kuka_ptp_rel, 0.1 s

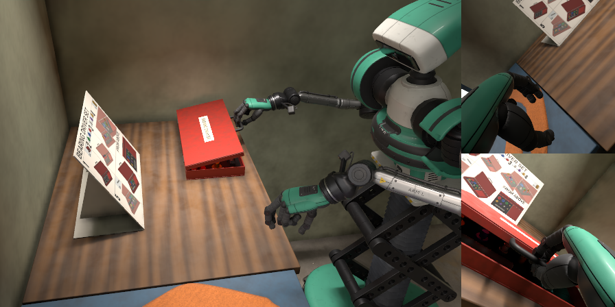R joints -26 38 32 126 46 -30 3, 472 -410 90, 58 0 -82, 82 1 58, 0, tips 14 46 122, 23 56 125, 6 55 124, -10 42 56, -22 42 51. L joints 81 88 -71 129 68 -49 31, 487 266 167, 16 -5 -99, -94 30 -17, 54, tips 15 -12 124, 24 -81 125, 6 -81 125, -10 -40 66, -22 -39 59. Torso joints 219. Base. Camera 758 988 810, -15 -84 -51, -99 16 3

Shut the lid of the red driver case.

R: PTP_REL {A1 -0.39, A2 -0.23, A3 -0.33, A4 -0.41, A5 0.18, A6 1.23, A7 -0.57}
R: SET_thumb({thumb_x -0.1, thumb_y -0.1, thumb_z 1.2})
R: SET_index({index_x 0.3, index_y -1.3, index_z -0.2})
R: SET_ring({ring_x 0.1, ring_y 1.1, ring_z -1.2})
L: GRIP(54.1)
